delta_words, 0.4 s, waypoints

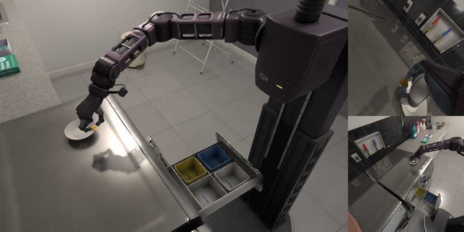R -267 587 611, -2 100 -3, -67 -4 -74, 11, tips 15 23 90, 15 55 92, 6 38 54, -8 36 48, -18 35 44. Camera 758, 0 66 75, 100 0 0

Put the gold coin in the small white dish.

R left 62 down 18 away 34 cw 6 close 11t500503499i500497498m500500500r500499501l501499501
